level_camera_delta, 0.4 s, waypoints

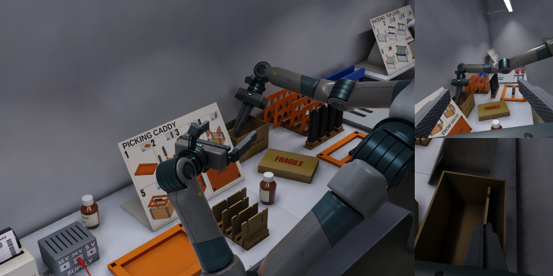R 92 901 1653, -45 78 -43, -69 0 72, 3. L 41 594 1086, 48 7 87, 88 -1 -48, 128. Base. Camera 985, -1 49 87, 100 3 0

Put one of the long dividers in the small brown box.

R499508500500500500515 L500500500500500500500 B500500500
